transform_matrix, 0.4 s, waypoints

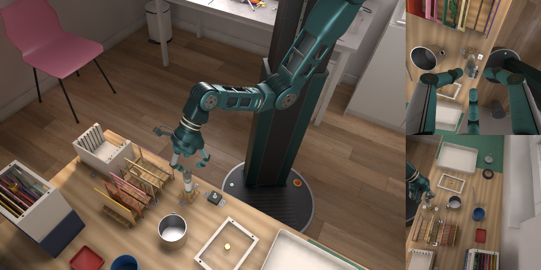R 270 -415 199, 0 0 -100, -68 73 0, 47, tips 0 -32 153, 27 16 152, -27 16 152. Base. Camera 815 -384 959, -65 2 -76, 3 100 0
matrix: -0.731 -0.682 -0.003 0.270 -0.682 0.731 -0.001 -0.415 0.003 0.001 -1.000 0.199; gripper: 0.047; thumb: 0.000 -0.032 0.153; index: 0.027 0.016 0.152; middle: -0.027 0.016 0.152
base: 0.000 0.000 0.000

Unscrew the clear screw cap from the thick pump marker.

matrix: -0.746 -0.666 0.005 0.276 -0.666 0.746 0.003 -0.423 -0.006 -0.001 -1.000 0.153; gripper: 0.036; thumb: 0.000 -0.029 0.153; index: 0.026 0.015 0.152; middle: -0.026 0.015 0.152
base: 0.001 0.000 0.000
